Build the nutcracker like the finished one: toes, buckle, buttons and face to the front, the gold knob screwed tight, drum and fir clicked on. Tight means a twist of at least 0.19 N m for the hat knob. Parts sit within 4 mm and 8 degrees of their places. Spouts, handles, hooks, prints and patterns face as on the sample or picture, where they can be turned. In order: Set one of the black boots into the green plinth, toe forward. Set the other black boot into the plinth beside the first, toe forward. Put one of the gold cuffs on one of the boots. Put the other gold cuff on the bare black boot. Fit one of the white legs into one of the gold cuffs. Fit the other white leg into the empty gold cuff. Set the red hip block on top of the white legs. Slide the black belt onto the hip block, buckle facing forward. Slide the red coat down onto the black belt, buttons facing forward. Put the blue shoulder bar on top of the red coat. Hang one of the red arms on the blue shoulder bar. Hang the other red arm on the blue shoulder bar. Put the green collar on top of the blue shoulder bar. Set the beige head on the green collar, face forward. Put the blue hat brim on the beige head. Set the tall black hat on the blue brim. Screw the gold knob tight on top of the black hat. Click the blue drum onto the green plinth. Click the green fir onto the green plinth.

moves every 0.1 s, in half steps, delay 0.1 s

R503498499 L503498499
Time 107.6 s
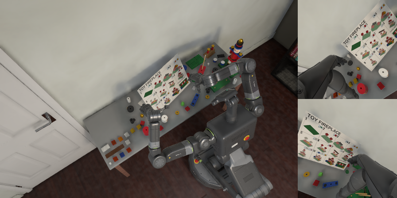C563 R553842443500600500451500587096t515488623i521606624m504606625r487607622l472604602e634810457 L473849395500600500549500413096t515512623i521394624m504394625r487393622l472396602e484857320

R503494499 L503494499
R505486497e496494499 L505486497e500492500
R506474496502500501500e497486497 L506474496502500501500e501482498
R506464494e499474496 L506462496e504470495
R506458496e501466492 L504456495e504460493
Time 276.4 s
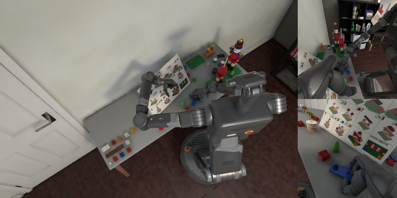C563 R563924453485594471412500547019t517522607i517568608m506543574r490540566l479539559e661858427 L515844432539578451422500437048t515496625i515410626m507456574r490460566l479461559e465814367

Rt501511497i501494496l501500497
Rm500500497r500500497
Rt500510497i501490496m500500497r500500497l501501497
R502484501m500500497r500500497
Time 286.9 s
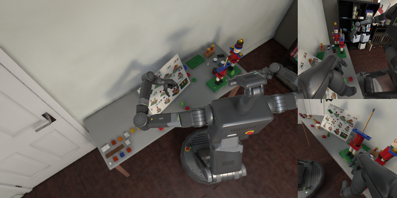C563 R663881462483594472414500551029t516517607i516577608m506543574r490540566l479539559e729815402 L515844432539578451422500437048t515496625i515410626m507456574r490460566l479461559e465814367

hold
R500498500
hold
B505495500
B514487500
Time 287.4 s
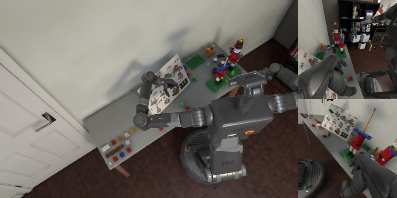C563 R663881462484594472414500551029t516517607i516577608m506543574r490540566l479539559e729815401 L515844432539578451422500437048t515496625i515410626m507456574r490460566l479461559e465814367

B526478499
B535470499
B542463498
B547458499
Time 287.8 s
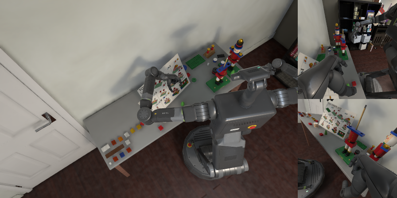C563 R671881474484595472414500551029t516517607i516577608m506543574r490540566l479539559e736815411 L523844444539578451422500437048t515496625i515410626m507456574r490460566l479461559e471815378

B549456499
B549457499
B545460498
B539465498
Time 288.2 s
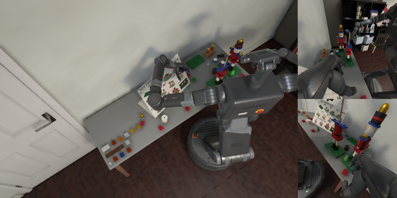C563 R687882496483594472414500551029t516517607i516577608m506543574r490540566l479539559e751815433 L539844468539578451422500438048t515496625i515410626m507456574r490460566l479461559e486814399

B532472499
B523480500
B512490500
L494498492501500498500
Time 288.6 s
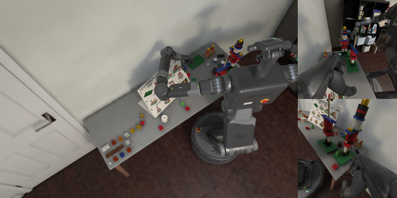C563 R696882510483594471414500551029t516517607i516577608m506543574r490540566l479539559e761815448 L548844482538578451422499438048t515496625i515410626m507456574r490460566l479461559e496814415

hold
hold
hold
hold
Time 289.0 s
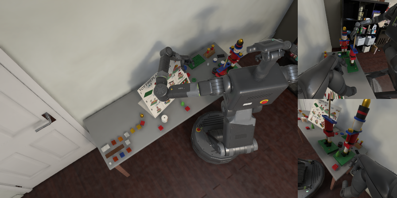C563 R695881509484595472414500551029t516517607i516577608m506543574r490540566l479539559e762815448 L547844480539578451422500438048t515496625i515410626m507456574r490460566l479461559e496814416

L503500505
hold
hold
hold
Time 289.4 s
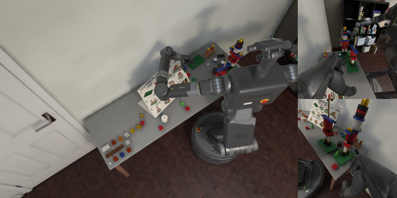C563 R696881510483594472414500551029t516517607i516577608m506543574r490540566l479539559e762815449 L548844482539578451422500438048t515496625i515410626m507456574r490460566l479461559e497814416

hold
Lt500502500i500497500
Lt500507500i500492500
Lt500513500i500487499
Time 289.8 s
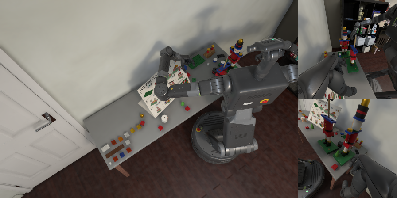C563 R696881510483594472414500551029t516517607i516577608m506543574r490540566l479539559e762815449 L547844481539578451422500438049t515497625i515409626m507456574r490460566l479461559e497814416

Lt500514498i500487498
hold
hold
hold
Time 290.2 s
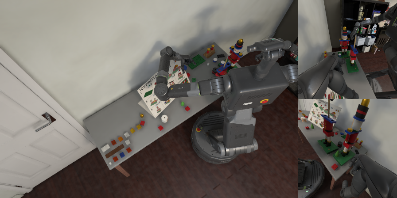C563 R696881510483594472414500551029t516517607i516577608m506543574r490540566l479539559e762815449 L547844481539578451422500438071t515511623i515395624m507456574r490460566l479461559e497814416

Lt500501500
L503502505500498500500t500491502i500503501
L517514531502490501500t500485502i500508502
L533530559501478503500t500484500i500511502
L547542581503470503500t500488495i500512501
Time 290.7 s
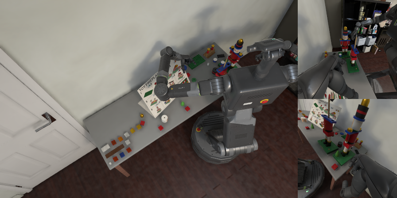C563 R696881510483594472414500551029t516517607i516577608m506543574r490540566l479539559e762815449 L548845483540578452423500436063t515505624i515398625m507456574r490460566l479461559e497816417

L551550588503466503500t500490488i500511495
L552550591505466504500t501489484i500510491
L554550592505466504500t501491487i501510485
L554550592504466506500i501510486
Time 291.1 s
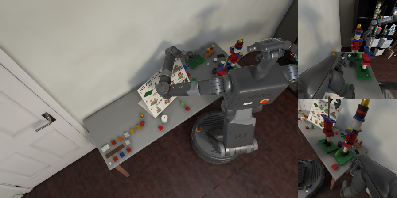C563 R696881510483594472414500551029t516517607i516577608m506543574r490540566l479539559e762815449 L558854500547580462438500422038t516488614i515414622m507456574r490460566l479461559e502825426

L554550592503464505500t500497497i501509491
L553550594503464505500t500496499i500503496
L553550594504464506500t500497499i500503499
L554550592504464506500t500497499i501503499
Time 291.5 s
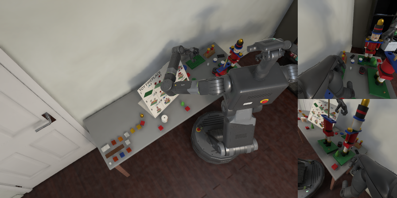C563 R696881510483594472414500551029t516517607i516577608m506543574r490540566l479539559e762815449 L568864519552582475457499410027t516482607i516425608m507456574r490460566l479461559e509834436

L554550592503464505500t500499500i500501500
L552550591503464505500t500498500i500503499m500500499r500500499
L554550592503464505500t500501500i500499500m499500500r501500500
L554550592503464505500r501500500
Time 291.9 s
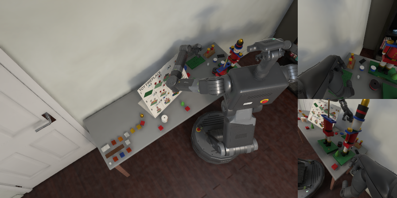C563 R696881510483594472414500551029t516517607i516577608m506543574r490540566l479539559e762815449 L579874537554584488479499402023t516479606i516427607m507456574r490460566l479461559e519840447

L554550592503464505500t500501500m500500501r500500501
L551548587502466507500r499500500
L549544582500468506500
L539536568501474504500
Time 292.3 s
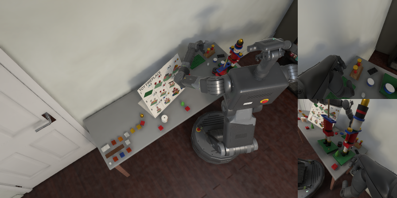C563 R696882510483594472414500551029t516517607i516577608m506543574r490540566l479539559e762815449 L590884556552585501502500400024t516480606i517426607m506456574r490460566l479461559e534845458

L529528552501480504500
L515518526501488503500
hold
L496500499
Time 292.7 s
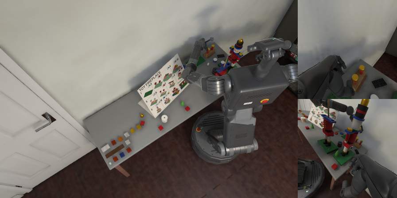C563 R696882510483594472414500551029t516517607i516577608m506543574r490540566l479539559e762815449 L596890567550587507515500401024t516480606i517426607m506456574r490460566l479461559e547846466

hold
hold
hold
hold
L496496499500498500500
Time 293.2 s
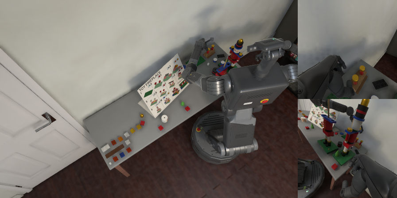C563 R696882510483594472414500551029t516517607i516577608m506543574r490540566l479539559e762815449 L596890567549587508516500401024t516480606i517426607m506456574r490460566l479461559e547846466

L494496498
hold
hold
hold
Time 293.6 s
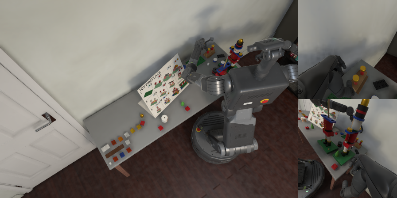C563 R696882510483594472414500551029t516517607i516577608m506543574r490540566l479539559e762815449 L596890567549587508517500401024t516480606i517426607m506456574r490460566l479461559e547846465

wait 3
L517528499
L534556501
L538566500
L527548501t501497500i500502500
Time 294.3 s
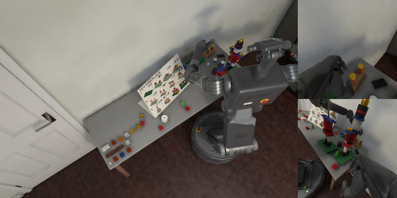C563 R696881510483594472414500551029t516517607i516577608m506543574r490540566l479539559e762815449 L600897568549587508517500401024t516480606i517426607m506456574r490460566l479461559e550848466

L516530501t501495500i500505500
L511520499
L504510499i500505500
Lt500498500i500505500
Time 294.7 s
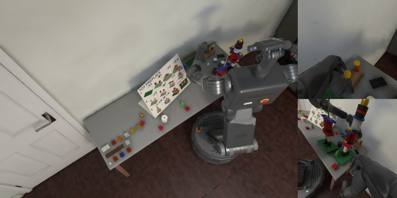C563 R696882510483594472414500551029t516517607i516577608m506543574r490540566l479539559e762815449 L603903568549587508517500401017t517476606i517430607m506456574r490460566l479461559e556849467

Li501505500
Lt500498500i500505500
Lt500497500i500505500
Lt500499500i500500501
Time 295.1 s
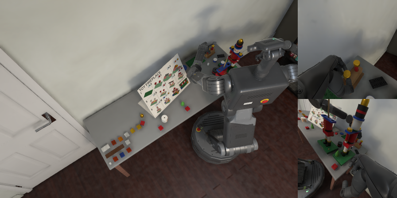C563 R696882510483594472414500551029t516517607i516577608m506543574r490540566l479539559e762815449 L604904568549587508517500401013t517474607i518436608m506456574r490460566l479461559e556849467

Lt500499499i500502499m500500499
Lt500496498i501505497m500500497r500500497l500500498
Lt500494497i501507496l501500497
Lm500500497r500500497
Lt501493498i502508497m500500497r500500497l501499497
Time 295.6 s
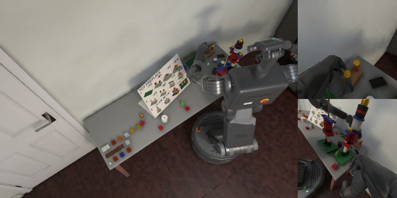C563 R696882510483594472414500551029t516517607i516577608m506543574r490540566l479539559e762815449 L604904568549587508517500401012t517473606i518436608m506456572r490460564l479461558e556849467

Lm500500497r500500497
Lm500500497l500500498
Lm500500497r500499497l500500498
hold
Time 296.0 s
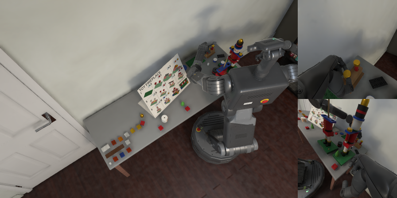C563 R696882510483594472414500551029t516517607i516577608m506543574r490540566l479539559e762815449 L603904568549587508517500401011t518472607i518436608m506456568r490460561l479460555e556849467

Lm500500497r500499497l500499498
R496496494 L498496499
R480492477503498499500 L498486499m500500497r500499498l500499498e491492503
R470486456503494499500 L499472497
R483466442503492499500 L499452497
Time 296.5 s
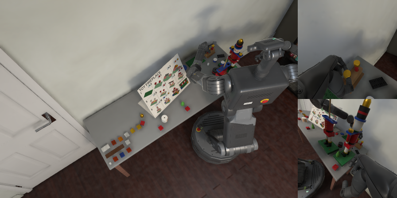C563 R694881508484595472414500551029t516517607i516577608m506543574r490540566l479539559e762814448 L603902568549587508517500401011t518472607i519436608m507456564r490459557l478459552e556849467

R511448442500492500500 L499438497m500499499r500499499l500499499
R535442463499500502500 L498428499
R542454489497508501500 L499430496500502500500
R528472503 L497428484500508500500
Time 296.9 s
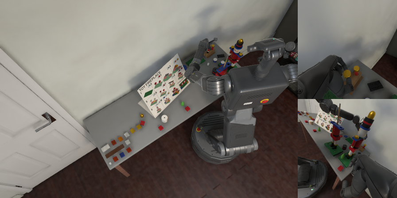C563 R697872499484595472413500549029t516517607i516577608m506543574r490540566l479539559e766801443 L604891568549587509517500401012t518472607i519436608m506455563r490458556l478458551e552847467

L494426468500514500500
L489428444500522500500
L487434424500528500500
L488440410499530497500
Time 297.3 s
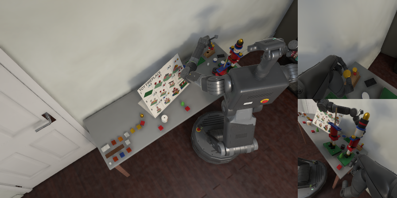C563 R700870500484595472414500551029t516517607i516577608m506543574r490540566l479539559e766797442 L603877561549587504507501400012t518472607i519436608m506455563r490458556l478458551e544845466

R499498497 L489444406499530497500e430486462
L488452403498530499500
L487462407500530500500
L487472418498528499500
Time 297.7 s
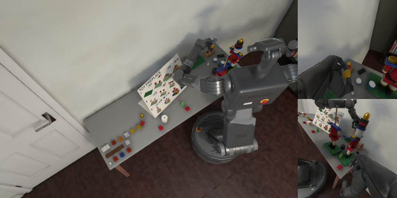C563 R700870499484595472414500551029t516517607i516577608m506543574r490540566l479539559e766797442 L600867542549587494487500401012t518472607i519436608m506455563r490458556l478458551e531843458

L489478433498522499500
L492484460498514499500
hold
hold
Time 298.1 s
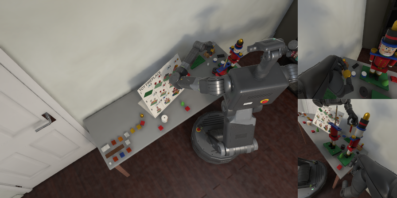C563 R700870499484595472414500551029t516517607i516577608m506543574r490540566l479539559e766797442 L599863531548587488475500403012t518472607i519436608m506455563r490458556l478458551e524841452

hold
hold
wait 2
R495498496
hold
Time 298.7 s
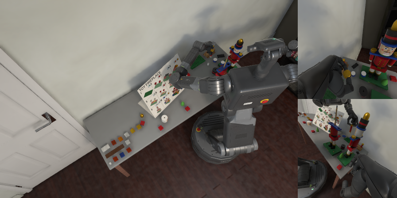C563 R700870499484595472414500551029t516517607i516577608m506543574r490540566l479539559e766797442 L599863531548587487474500403012t518472607i519436608m506455563r490458556l478458551e524841452

hold
R498498499
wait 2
B499499504
B498495515
B495490531
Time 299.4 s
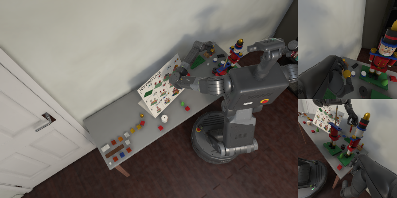C563 R699870499484595472414500550029t516517607i516577608m506543574r490540566l479539559e766797442 L599863531548587487475500403012t518472607i519436608m506455563r490458556l478458551e524841452

B492484547
B490480559
B489476569
B489475573
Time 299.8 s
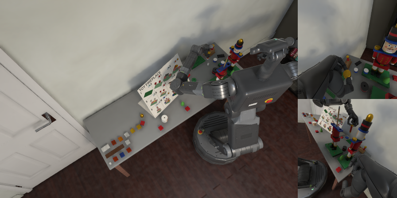C563 R694870505487595470408500540029t516517607i516577608m506543574r490540566l479539559e768797456 L591863524550587493486500401012t518472607i519436608m506455563r490458556l478458551e526841437

B489475573
B490477569
B491480560
B492484549
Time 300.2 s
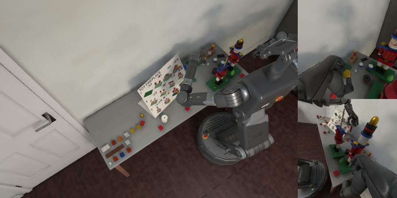C563 R686870513493595468402500520029t516517607i516577608m506543574r490540566l479539559e768797480 L581863511550587503507500400012t518472607i519436608m506455563r490458556l478458551e535841412

B495490532
B497495516
hold
hold
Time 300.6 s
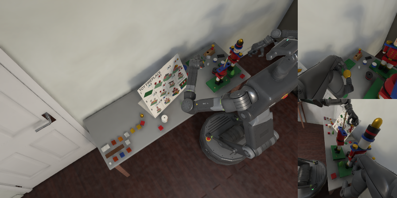C563 R681870517497595468400500510029t516517607i516577608m506543574r490540566l479539559e766797493 L576863504549587509517500402012t518472607i519436608m506455563r490458556l478458551e541841400

hold
hold
hold
L521474488500508500500
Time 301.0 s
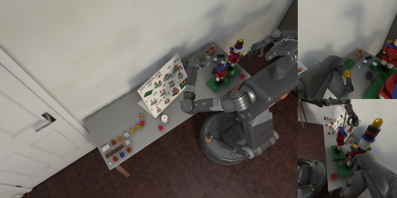C563 R680870517497595468400500510029t516517607i516577608m506543574r490540566l479539559e766797492 L576863504549587508517500402012t518472607i519436608m506455563r490458556l478458551e541841401

L544448477498516499500
L558428471497522501500
L565424469497524503500
L571426465496526505500
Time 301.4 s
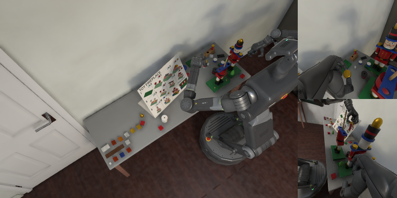C563 R681870517497595468400500510029t516517607i516577608m506543574r490540566l479539559e766797492 L583856500549587503509499400012t518472607i519436608m506455563r490458556l478458551e540838402

L575434459494526504500
L573448452495526503500
L569464451495524503500
L559482456496518501500t501494497i500509495r499499500
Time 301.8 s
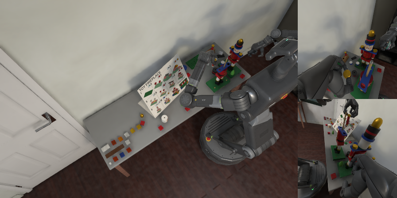C563 R681870517497595468400500510029t516517607i516577608m506543574r490540566l479539559e766797492 L597843493546588493492496400012t518472607i519436608m506455563r490458556l478458551e539834409

L545494466496514501500
L523498480
hold
L499498497
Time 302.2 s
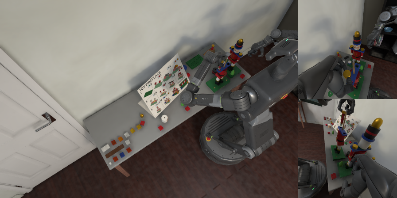C563 R681870517497595468400500510029t516517607i516577608m506543574r490540566l479539559e766797492 L607841486544589486482493402012t518472607i517436608m506455563r489457556l478458551e540834412

hold
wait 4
L501504498503500499500
L503508497
L503514497
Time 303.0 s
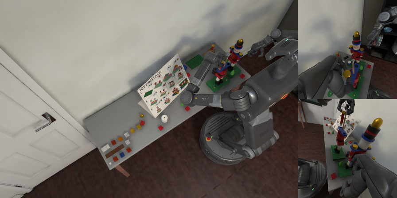C563 R681870517497595468400500510029t516517607i516577608m506543574r490540566l479539559e766797492 L607841486545588486482494402012t518472607i517436608m506455563r489457556l478458551e540834412

L501516498
L499520497
L499520497
L499522497
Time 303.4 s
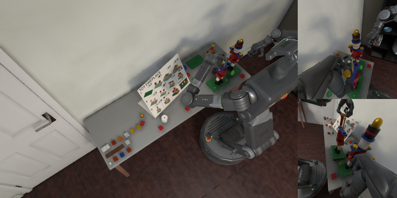C563 R681870517497595468400500510029t516517607i516577608m506543574r490540566l479539559e766797492 L607845486545588486482494402012t518472607i517436608m506455563r489457556l478458551e540836410

L498524499502500501500
L498518499
hold
hold
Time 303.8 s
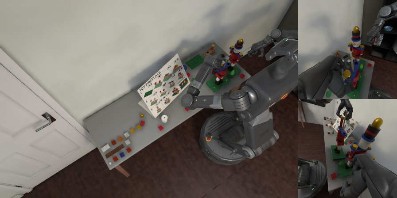C563 R681870517497595468400500510029t516517607i516577608m506543574r490540566l479539559e766797492 L607849486545589487482495402012t518472607i517436608m506455563r489457556l478458551e541838408

hold
L499522497
L499546497
L499562497
L498558499t499494497i502509496
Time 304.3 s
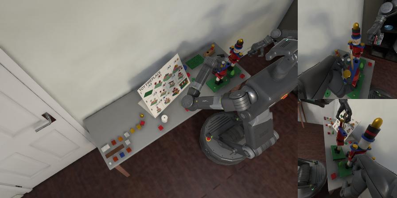C563 R681870517497595468400500510029t516517607i516577608m506543574r490540566l479539559e766797492 L608855486545589487482495402012t518472607i517436608m506455563r489457556l478458551e542839406

L498542499
L498524499t499495498i501507497
Lt500499499i500502499
L499500497t501501500i499500500
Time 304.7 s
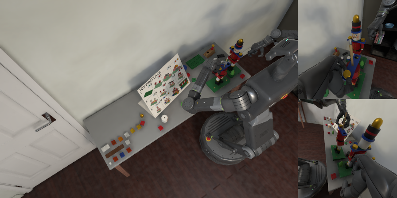C563 R681870517497595468400500510029t516517607i516577608m506543574r490540566l479539559e766797492 L607862486545589487482495402012t517472607i518436608m506455563r489457556l478458551e543843403

Lt501502500i500499500
Lt500503500i500498500
Lt500503500i500497500
Lt499505500i499493500m500501502r500501501l500501501
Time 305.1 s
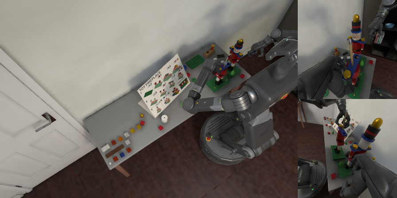C563 R681870517497595468400500510029t516517607i516577608m506543574r490540566l479539559e766797492 L607862486545589487482495402015t518475607i517434608m506455563r489457556l478458551e543843403

Lt499506500i499492499m500501505r500500503
Lt499504499i499494499m500502507r500502506l501502505
Lm500501507r500501503l501501503
Lm500500506r500502506l501501506
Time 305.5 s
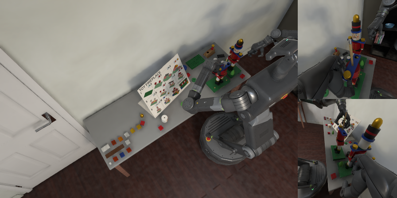C563 R681870517497595468400500510029t516517607i516577608m506543574r490540566l479539559e766797492 L607862486545589487482495402024t517480607i516426608m506457568r490458560l478460554e543843403

Lt499500500m500499504
Lr500501505l501501504
Lr500500502l500500502
Lm500500501
Ll500500501
